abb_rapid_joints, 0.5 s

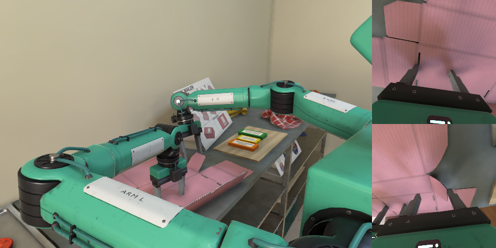R joints 98 16 -103 55 -65 98 -143, 699 -123 65, -30 4 -95, 2 -100 -5, 71. L joints 96 25 -100 94 95 -82 69, 594 66 15, 0 0 -100, 1 -100 0, 79. Torso joints 494. Base. Camera 19 463 501, 73 -60 -33, -65 -76 -4
T_ROB_R: MoveAbsJ [98.4,16.1,-103.1,55.3,-64.8,98.3,-143.4], vmax, fine, tool0;
T_ROB_R: g_MoveTo 70.8;
T_ROB_L: MoveAbsJ [96.2,24.8,-99.8,94.3,94.8,-82.4,69.2], vmax, fine, tool0;
T_ROB_L: g_MoveTo 79.2;
Set_torso [494.3];
Set_base [0.0,0.0,0.0];

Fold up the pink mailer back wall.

T_ROB_R: MoveAbsJ [98.3,11.9,-104.0,49.7,-65.7,100.3,-143.3], vmax, fine, tool0;
T_ROB_R: g_MoveTo 28.5;
T_ROB_L: MoveAbsJ [95.0,24.5,-100.8,94.0,94.0,-81.8,68.9], vmax, fine, tool0;
T_ROB_L: g_MoveTo 80.0;
Set_torso [492.9];
